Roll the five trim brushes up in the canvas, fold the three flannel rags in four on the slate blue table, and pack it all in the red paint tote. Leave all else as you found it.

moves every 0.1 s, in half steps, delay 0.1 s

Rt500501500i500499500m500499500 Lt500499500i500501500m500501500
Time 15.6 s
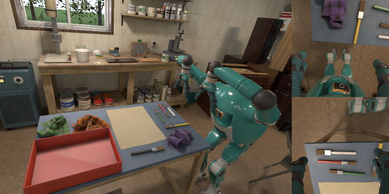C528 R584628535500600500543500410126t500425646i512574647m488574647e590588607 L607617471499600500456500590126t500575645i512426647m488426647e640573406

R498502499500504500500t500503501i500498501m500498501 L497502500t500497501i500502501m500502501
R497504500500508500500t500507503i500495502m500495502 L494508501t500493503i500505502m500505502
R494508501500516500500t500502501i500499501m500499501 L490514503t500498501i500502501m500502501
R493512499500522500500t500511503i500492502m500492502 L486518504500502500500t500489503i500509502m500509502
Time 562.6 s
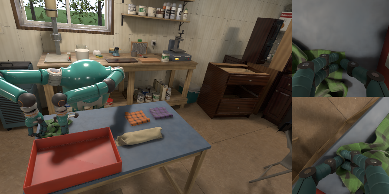C528 R368670426502600507530492595000t500496642i512508645m488508645e300603455 L400669433497600505543506410005t500510644i512487646m488487646e451611485

L502506494t500499500i500503499m500503499
Lt500495498i500507497m500506497
L502506497t500493497i500508497m500508497
L501504498502500501500t500495498m500505498
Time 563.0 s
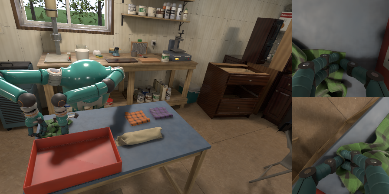C528 R368670426502600508530492595000t500496642i512509645m488508645e300603455 L401669432498600506543506410000t500506642i512492644m488492644e450611485

Lt500498500i500503500
Lt500493497i500506498m500506498
Lt500487493i500511495m500511495
L501502498t500486493i500511495m500512496
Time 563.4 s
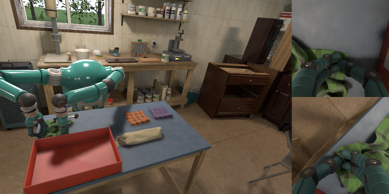C528 R368670426502600507530492595000t500496642i512509645m488508645e300603455 L401669432497600506543507410000t500503641i512495644m488495643e450611485

Li500511495m500511495
Li500511495
Lt500504504i500499503m500499503
hold
Lt500502503i500500502
Lt500499502i500503501m500503501
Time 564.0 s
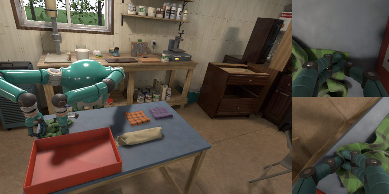C528 R368670426502600507530492595000t500496642i512508645m488508645e300603455 L401669432497600506543507410000t500503644i512496646m488496645e450611485

Lt500498502i500504501
Lt500499501i500502500m500502500
R500502500 L500502500t500491495i500509496m500508496
R500496500 L500490503t500482490i500516492m500516492
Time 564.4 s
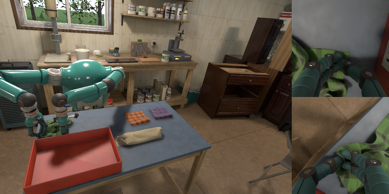C528 R368670426502600507530492595000t500496642i512508645m488508645e300603455 L401668432497600506543507410000t500503646i512496648m488496647e450611485

R500486500 L503472505t500485491i500514493m500513493
R502476501 L507454511t500495496i500505496m500505497
R505468504500498500500 L512452514496500505500t500507500i500495499m500495500
R505462507498496499500 L516458518490500510500t500512501i500490500m500490500
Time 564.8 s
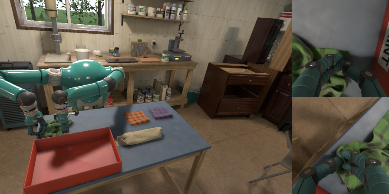C528 R368667426502600507530492595000t500496642i512508645m488508645e300602455 L402663433497600506543507410000t500501644i512497647m488497646e452607485

R507452511498492496500 L523462523489500514500t500510502i500493501m500492501
R508440516498488496500 L523460529489500514500t500510502i500492501m500492501
R509436517498486496500 L525458530489498514500t500507500i500494500m500494500
R511434519498486496500 L528458530490498513500
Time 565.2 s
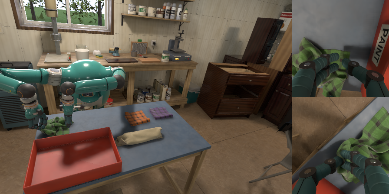C528 R369657428504600506525493597000t500496642i512508645m488508645e299599456 L406654438489599498543503410007t500512646i512489647m488489647e468602487

R511436519499486494500 L533460529491500511500t500504500i500496500m500496500
R509434517498486493500 L535462530491500511500i500497500
R508434519497488495500 L533470529493500512500t500503500i500496500m500496500
R509436520498488496500e505480504 L530476524493500515500
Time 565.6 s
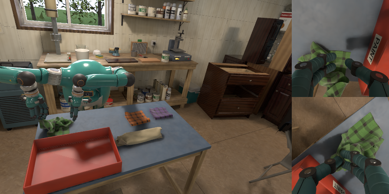C528 R372641432508600505513494599000t500496642i512508645m488508645e299596458 L413645446479597489543500410018t500518646i512483647m488483647e487598494

R514436518498486496500e509476502 L528482520493500515500t500504500i500496500m500496500
R515436517498486496500e510484497 L525486517492500517500
R516436518499488494500e515486494 L526488518492500517500t500504500i500496500m500496500
R519438518499488494500 L531488519494500518500
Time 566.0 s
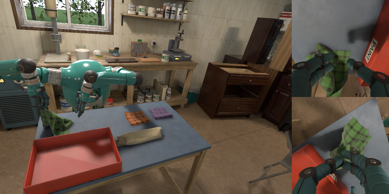C528 R374628436511599504504496600000t500496642i512508645m488508645e301592458 L418641450469594484543499410025t500522646i512480647m488480647e497600498

R522438517498488493500 L535486523494500518500t500504500i500496500m500496500
R524440519499486489500 L539484525491500518500
R526440518500484487500 L540482527491500518500t500504500i500496500m500496500
R529442518501484486500 L540482527494500518500
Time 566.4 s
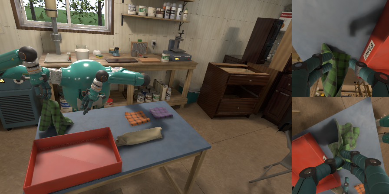C528 R379615440516599504495497600000t500496642i512508645m488508645e304589456 L425638455457588479543499410033t500526646i512476647m488476647e510603508

R532442518501486486500 L540484527494500518500t500504500i500496500m500496500e551510558
R532444518500488487500 L540484527492502517500
R532442518499488489500e527476495 L540482527492500517500t500504500i500496500m500496500
R533442516501486488500 L540484527494500518500
